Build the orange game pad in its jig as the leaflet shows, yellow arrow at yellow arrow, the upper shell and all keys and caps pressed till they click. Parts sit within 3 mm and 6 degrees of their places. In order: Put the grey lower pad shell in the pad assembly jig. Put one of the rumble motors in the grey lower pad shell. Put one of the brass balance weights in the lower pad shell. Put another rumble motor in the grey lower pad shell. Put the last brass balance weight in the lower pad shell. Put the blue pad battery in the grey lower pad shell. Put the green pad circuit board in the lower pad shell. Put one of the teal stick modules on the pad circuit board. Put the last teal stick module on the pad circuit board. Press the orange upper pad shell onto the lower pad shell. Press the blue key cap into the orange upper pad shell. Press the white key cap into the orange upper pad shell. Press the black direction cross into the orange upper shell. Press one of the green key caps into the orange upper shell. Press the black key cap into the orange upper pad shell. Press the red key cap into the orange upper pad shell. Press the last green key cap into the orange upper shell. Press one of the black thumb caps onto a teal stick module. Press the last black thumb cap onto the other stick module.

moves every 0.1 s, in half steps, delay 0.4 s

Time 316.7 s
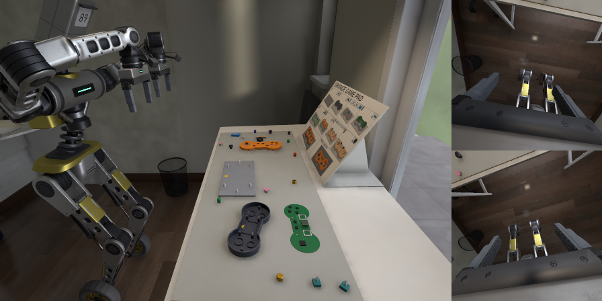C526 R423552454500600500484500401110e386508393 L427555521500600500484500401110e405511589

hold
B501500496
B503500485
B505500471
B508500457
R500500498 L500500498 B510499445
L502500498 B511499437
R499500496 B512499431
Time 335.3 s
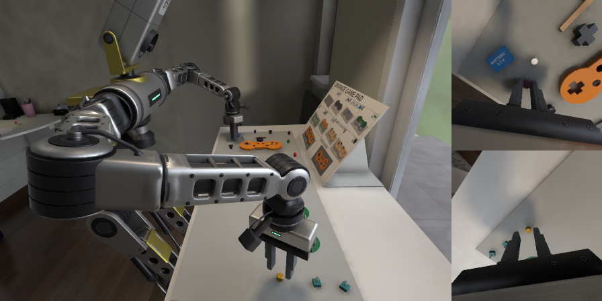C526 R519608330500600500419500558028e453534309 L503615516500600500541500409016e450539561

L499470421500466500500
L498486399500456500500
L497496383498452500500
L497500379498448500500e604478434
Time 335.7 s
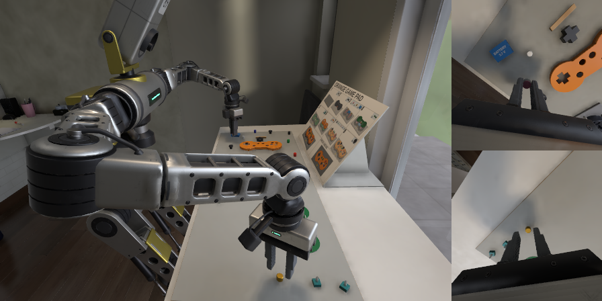C526 R519608331500600500419500558028e453534309 L503606513500600500546500411016e450538561

L497500379498446500500e602478421
L496500377498446500500e595484414
R500500500 L497500379498448500500e587490403
L497500385498450500500e574496398
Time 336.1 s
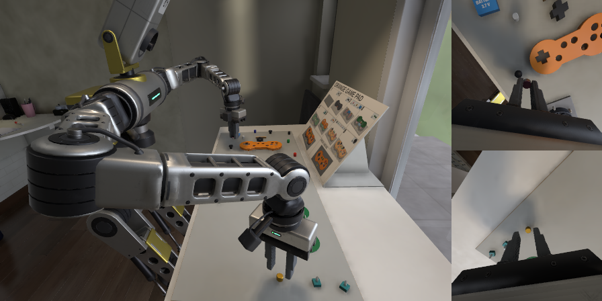C526 R519608330500600500419500558028e453534309 L503602492500600501570500429016e467533553

L497500397498456500500e557498407
L497502422500466498500
L498504446500476498500
L500510472498486500500
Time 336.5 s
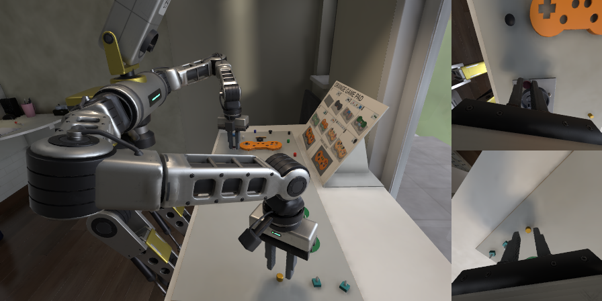C526 R519608330500600500419500558028e453534309 L502602462500600500594500466016e489529534

L501516490
L502516498
L502512500
hold
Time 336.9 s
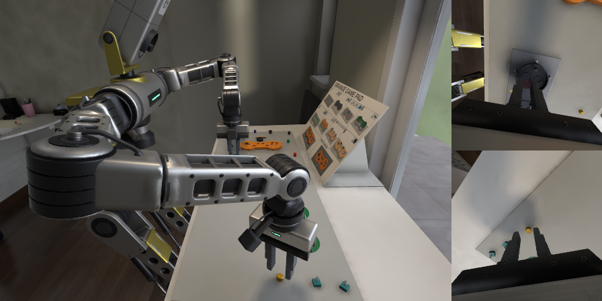C526 R519608330500600500419500558028e453534309 L501603447500600500599500489016e499529517

hold
hold
hold
hold
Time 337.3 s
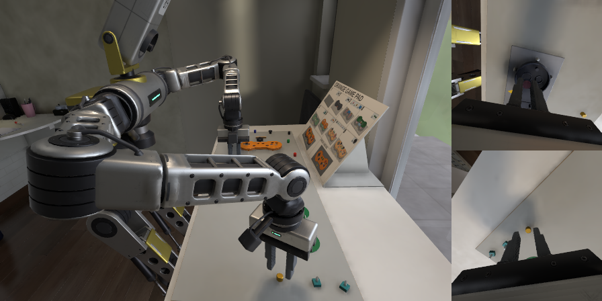C526 R519608330500600500419500558028e453534309 L501606446500600500599500490016e499531516

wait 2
R500506502 L500504500
R499514504 L500508500
R499524504 L500514500
R498532502 L500520500
R500528500 L500524500
R500518500 L500522500
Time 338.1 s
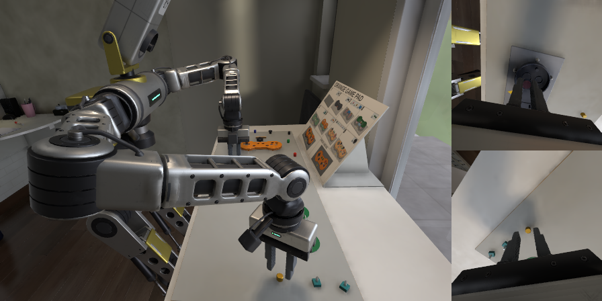C526 R519609331500600500419500558028e453534309 L501606446500600500599500490016e499531516

L500516500
L500510500
hold
L500504500
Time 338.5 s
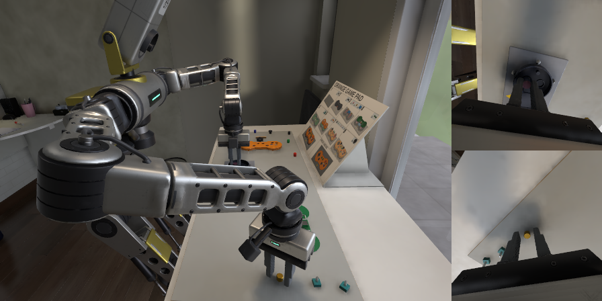C526 R519615331500600500419500558028e454536309 L501611446500600500599500490016e500534515

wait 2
R500500500500500500472 L500504500500498500510
L500504500500498500506
L500504500500500500500
hold
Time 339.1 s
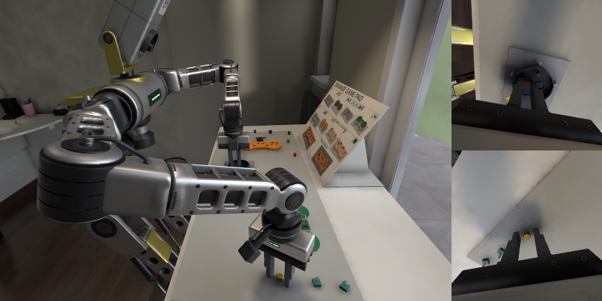C526 R519615331500600500419500558028e454536310 L501612446500600500599500490016e500535515

R502494500e502490502 L500496500
R502484500 L500486500
R499466506 L503468504
R495448519500502500500 L505452507500498500500
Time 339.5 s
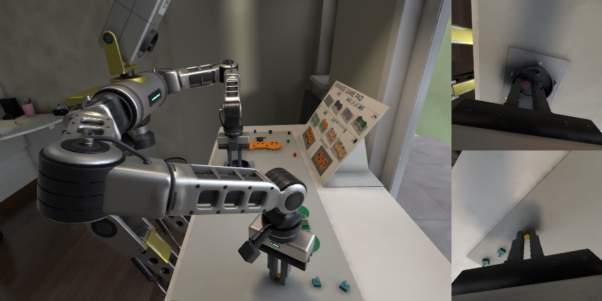C526 R519615331500600500419500558012e454536310 L501613446500600500600500491022e500535515

R494446541500504500500 L514454516500492500500
R491460566500506502500 L529472534500484500500
R487478591500508502500 L546488554500474500500
R483492608500510500500 L561496574500466500500e470492555
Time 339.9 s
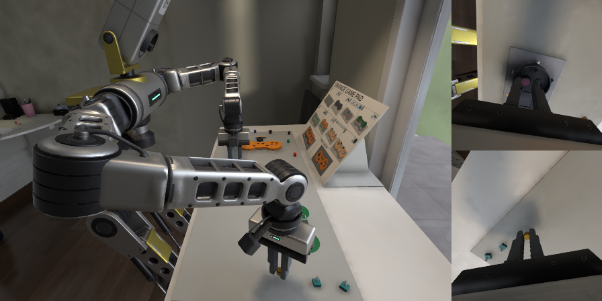C526 R519610332500600500419500558012e454534309 L502608447500600500600500491022e500533516

R483500618500510500500e551482529 L571498585500460500500e468498555
R483500622500510500500 L575500586500460500500e470504547
R483500622500510500500 L566502577500464500500
R481502620502510502500 L554502563502470500500
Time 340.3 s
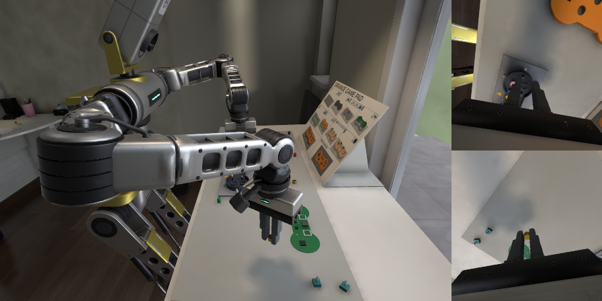C526 R516602349500600500422500563012e456531311 L509602456500600500600500506022e496530523

R481500620502512502500 L537504543502480500500
R483500620502512500500 L520510523500490500500
R483500618502510500500e566490581 L508512511500496498500
R482500614500510500500e561488586 L503510504
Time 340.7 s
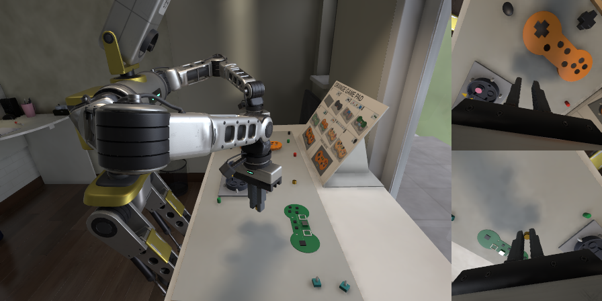C526 R512602375500600499427501568012e469527319 L524602474500600499594500534022e489530534

R486500601500508500500e550494580 L500506500
R487502581502508500500e536502568
R492508554e523506547 L500500498
R496514527
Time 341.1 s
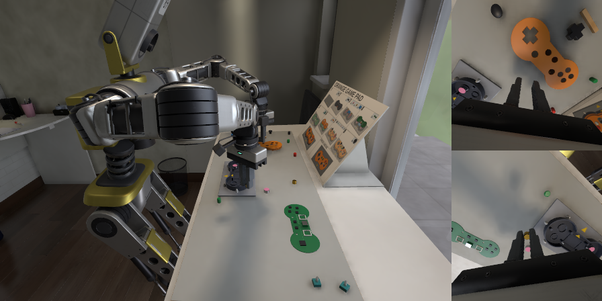C526 R508602401500600499433500574012e484526334 L528604479500600500591500541022e488532536

R499516510
R501514504
R500508500
R500504498
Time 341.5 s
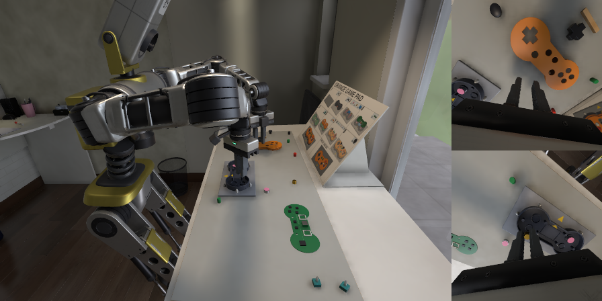C526 R506603416500600500436500577012e492525349 L528605479500600500591500541022e488532536

R500502500500502500500
R500500500
hold
hold
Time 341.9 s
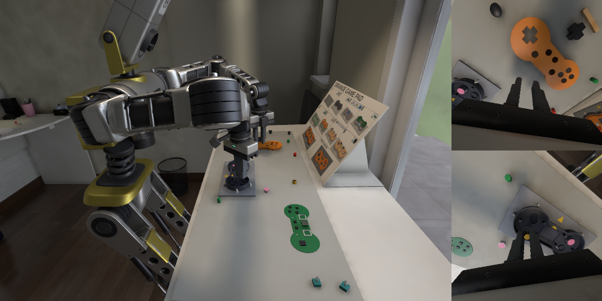C526 R506606418500600500436500577012e493527351 L528605478500600500591500541022e488532536

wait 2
R500504500
R500508500
R500514502
R500520502
R500524500
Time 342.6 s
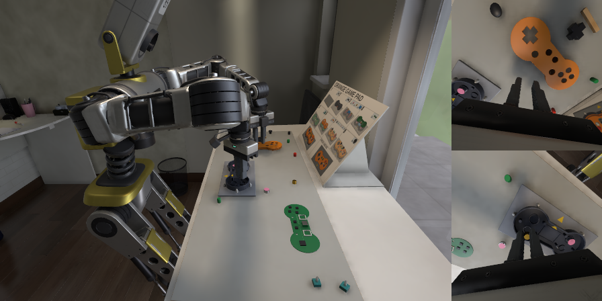C526 R506606418500600500437500578012e493527351 L528605478500600500591500541022e488532536

R500522500
R500516500
R500510500
hold
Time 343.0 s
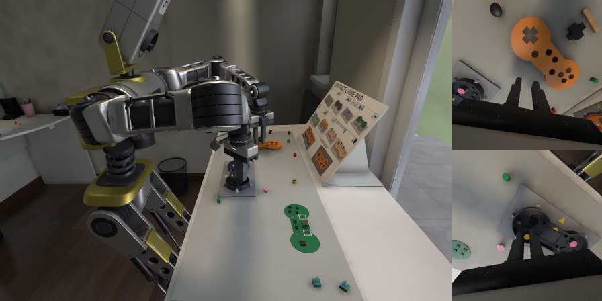C526 R506609418500600500437500578012e494529351 L528605478500600500591500541022e488532536

R500504500
hold
hold
R500504500500498500510
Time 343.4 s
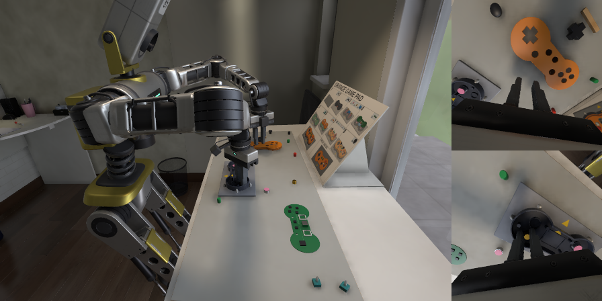C526 R506612418500600500437500578012e494531352 L528604478501600500591500541022e488532536

R500504500500498500506
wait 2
R500496500
R500486500
R502468498
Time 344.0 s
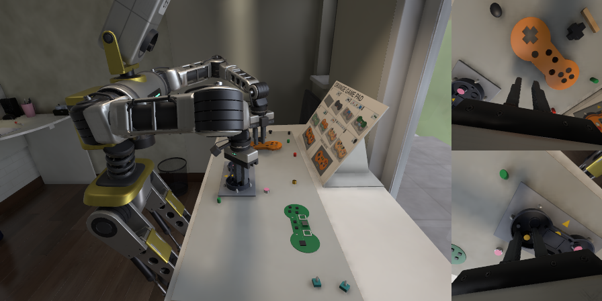C526 R506613418500600500436500577020e494531352 L528605478500600500591500541022e488532536

R503454493500502500500
R511456480500506500500 L499500494500498500510
R523470460500510500500 L499500482
R535486438500512500500 L498500460
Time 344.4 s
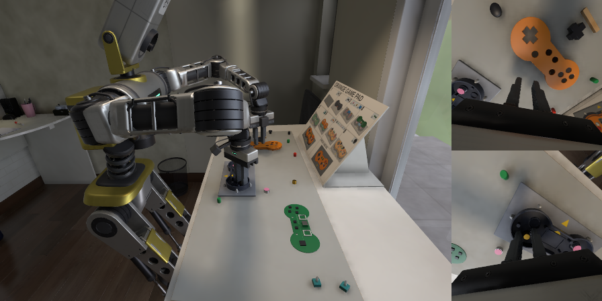C526 R506611418500600500436500577018e494530352 L528605478500600500591500541022e488532536

R549496418500518500500e470496448 L497500436
R557500405500522500500 L495500412
R560500396500522500500 L495500394
R561500394498522500500 L493500382
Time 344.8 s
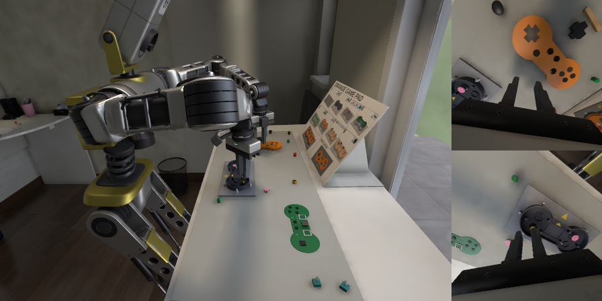C526 R508603413500600500440500580018e491526346 L528605477500600500591500542032e489532535

R561502394498522500500 L492500378e538500398
R562502396500524500500 L494500378e531500390
R562500396500524500500 L495500380500500500500
R560500398498522500500 L493500384
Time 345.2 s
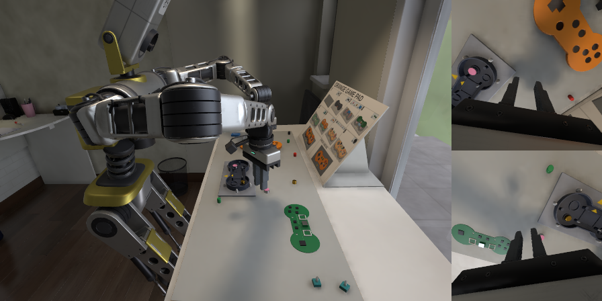C526 R520602393500600500452500588018e484527334 L528605458500600500591500542032e497532521

R557500403498520498500 L494500392
R548500416500518498500 L495500408
R535500438500514500500 L494502432
R525502462500508500500 L498506458
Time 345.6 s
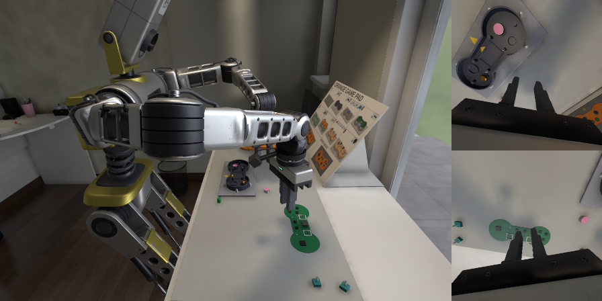C526 R534602370500600500469499595018e479529328 L526605431500600501591500542032e504533498

R514508482498504498500 L499512482
R505512493 L501514496
R500510500 L502512500
R500506502 L500508500
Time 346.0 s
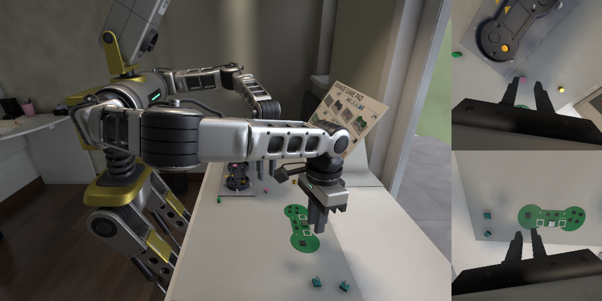C526 R545602352499600501482499598018e479532327 L525605411500600501591500542032e504535478

hold
hold
R500500500
hold
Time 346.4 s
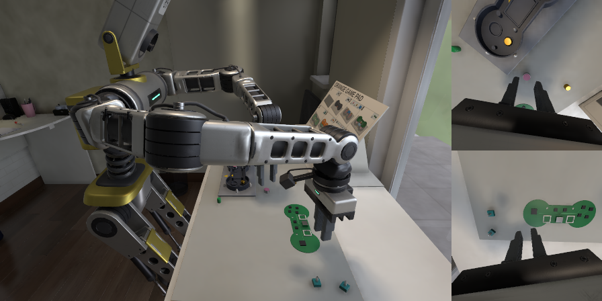C526 R546604349500600500484500599018e480533328 L525607409500600500591500542032e504537476

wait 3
L500506502
L500514502
L498524502
L500530500
L500526500
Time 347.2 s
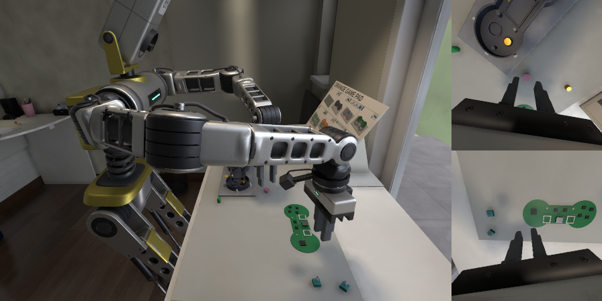C526 R546605349500600500484500599018e480533328 L525608409500600500591500542032e504537476

L500518500
L500508500
L500502500500500500468
hold
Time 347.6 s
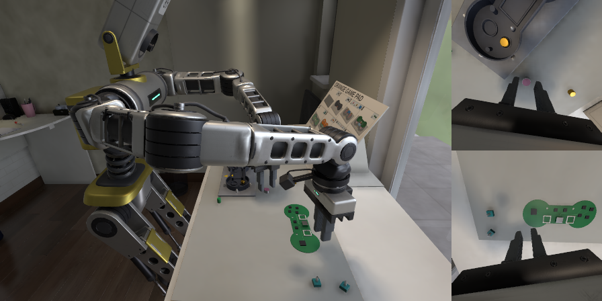C526 R546605349500600500484500599018e480533328 L525613409500600500591500542032e504540476

hold
hold
L500498500
L500488500
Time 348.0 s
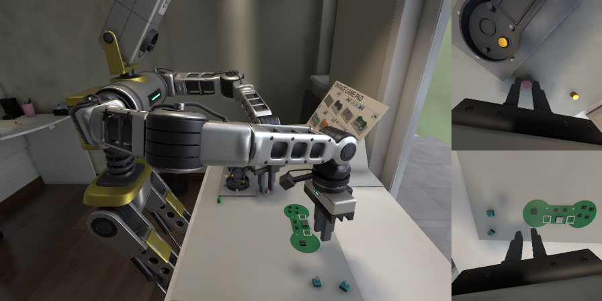C526 R546605349500600500484500599018e480533328 L525615409500600500591500542016e504541475

L498474500
L487456506500494500500
L471446512500484500500
L447454522500468500500
L423470529500456502500
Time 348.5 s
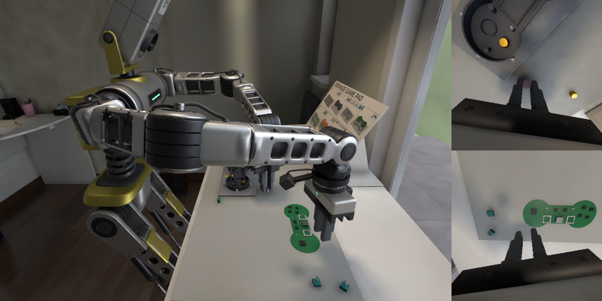C526 R546605349500600500484500599018e480533328 L525613409500600500591500542016e504541475

L414486535500452502500e500468540
L416496534500452502500
L435502526500462502500
L460504516500476502500
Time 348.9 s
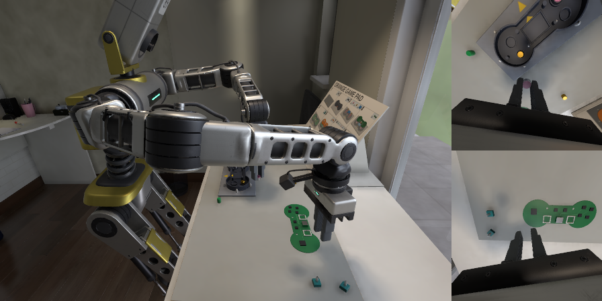C526 R546605349500600500484500599018e480533328 L516603412501600500582500557016e504534481

L481512509502488502500
L494518503
L500518500500500500500
L500512500
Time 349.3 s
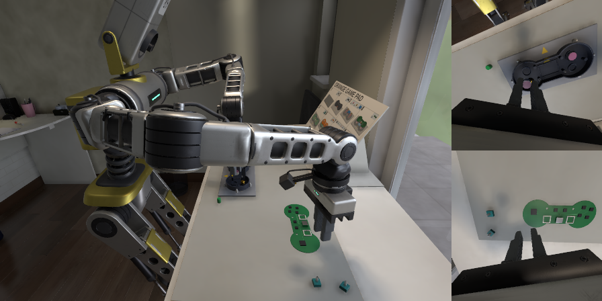C526 R546605349500600500484500599018e480533328 L500602419500600499561500580016e504528488

L500506500
hold
hold
hold
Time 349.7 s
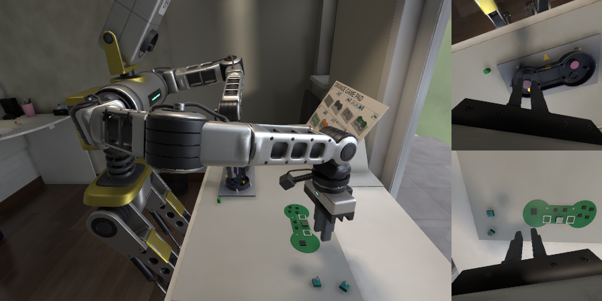C526 R546605349500600500484500599018e480533328 L499606419500600500558500581016e504529488

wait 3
L500502498
L500508498
L502516500
L502520500
L500522500
L498522500
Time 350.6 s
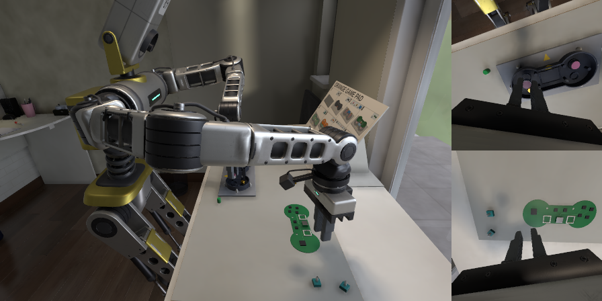C526 R546605349500600500484500599018e480533328 L499606419500600500558500581016e504530488

L500516500
L500510500
hold
hold
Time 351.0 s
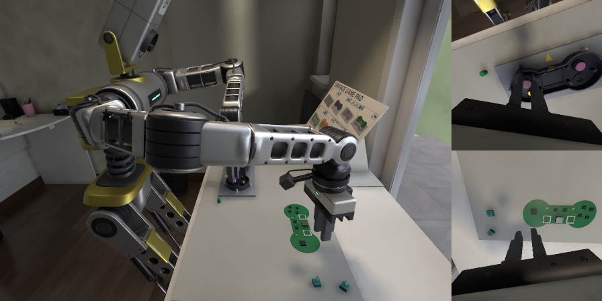C526 R546605349500600500484500599018e480533328 L499610419500600500558500581016e505532487

L500504500500500500510
L500504500500500500506
hold
L500498500500500500497
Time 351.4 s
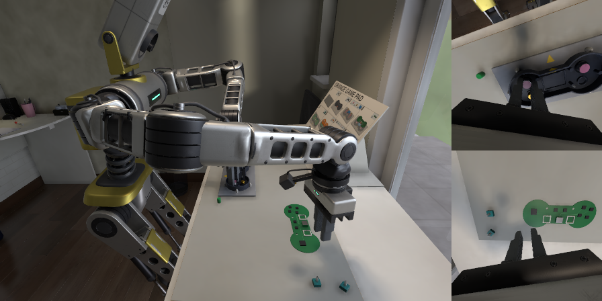C526 R546605349500600500484500599018e480533328 L499612419500600500558500581016e505533487

hold
hold
R500500502500500500510 L500498500500500500490
R500500512 L500490500500500500490
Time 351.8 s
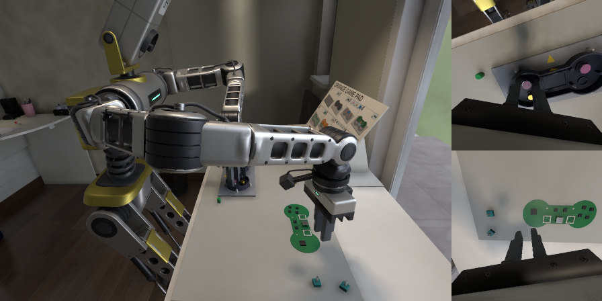C526 R546605349500600500484500599018e480533328 L499613419500600500558500581023e505534487

R502500526e510494511 L500480502500500500506
R504500552e515488520 L501468504
R505498574 L499462510500496500500
R504500598 L500472530500486500500
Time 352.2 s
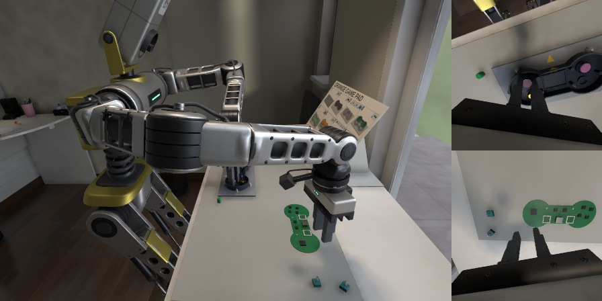C526 R546605350500600500484500599028e480533328 L499612419500600500558500582016e505533487

R506500614 L504488554500474500534
R508500622 L506496580500462500500
R508500622 L507500602500452500500
R506500622 L506500614500446500500e471488609
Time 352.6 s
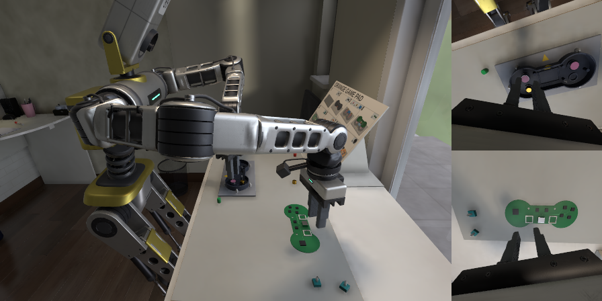C526 R547604363500600499484501599028e483531332 L499605421500600500556500583022e504530489

R505500620 L507500620500442502500e458488615
R506500612502500500500 L508500622500442502500e446494617
R505500602 L508500622502442500500
R504500580 L508500622502442500500
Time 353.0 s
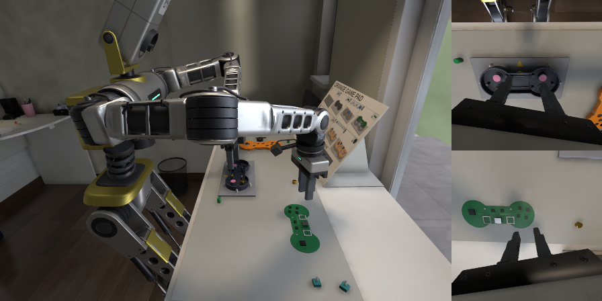C526 R549605390500600499484501599028e492532346 L500605440500600500527500596056e502527506

R502504554 L507502620502442502500
R502510528 L507500620502442502500
R502514512 L508500622502442500500
R502514502 L508500622500444500500e398520565
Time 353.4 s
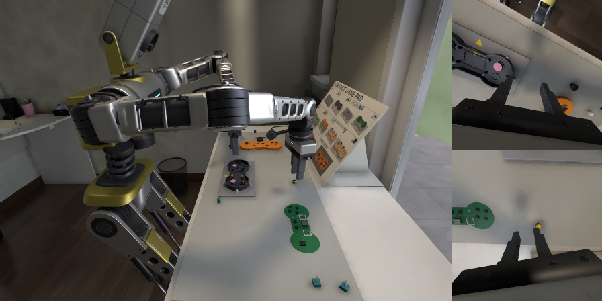C526 R549605414500600500484500599028e498533364 L502604467500600500483501598056e490526531

R500510500 L508500622500444500500e402522551
R500506498 L508500622502442500500
L507500620502442500500
L508500608502450502500
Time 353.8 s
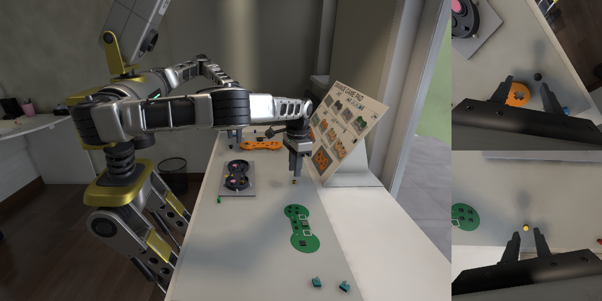C526 R550607419500600500484500599028e499535371 L503604494500600500442500581056e469530552

L507500592502458502500
L506502566502470500500
L504502542502480500500
L503508520
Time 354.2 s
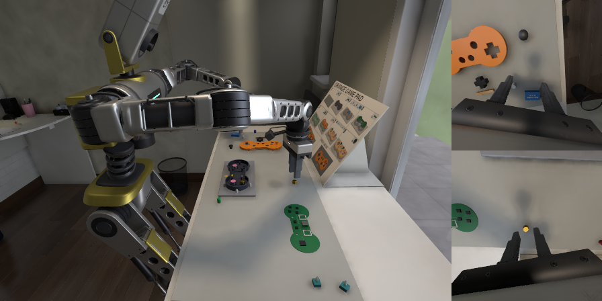C526 R550608419500600500484500599028e499536371 L504604520500600499413501549056e448536561

L501514506
L500514500
L502510498
hold
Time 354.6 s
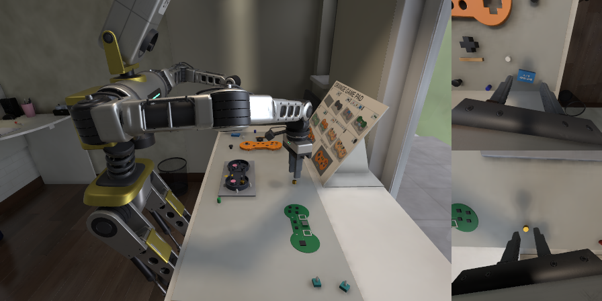C526 R550608419500600500484500599028e499536371 L505605533500600500405500530056e440539563

L500502500
hold
hold
R502506500
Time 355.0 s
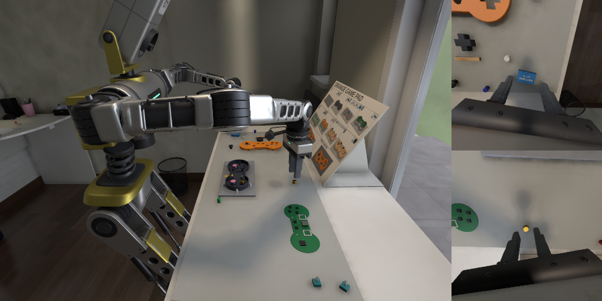C526 R550608419500600500484500599028e499536371 L505608533500600500405500530056e441539563

R502514498
R502524498
R502530498
R500526500
R500518500
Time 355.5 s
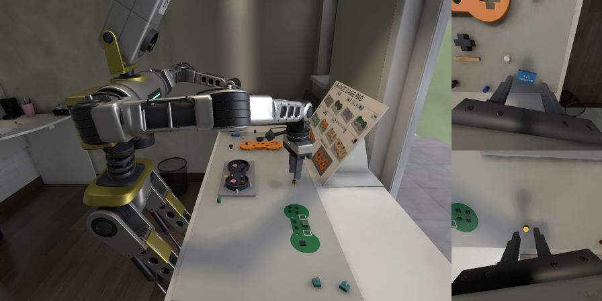C526 R550609419500600500484500599028e499536371 L505608533500600500405500530056e441539563

R500508500
R500502500500500500472
hold
hold
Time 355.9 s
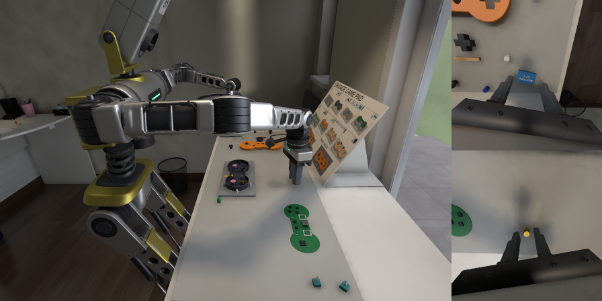C526 R550614419500600500484500599028e499539371 L505608533500600500405500530056e441539563

hold
R500498500
R500488500
R498474502
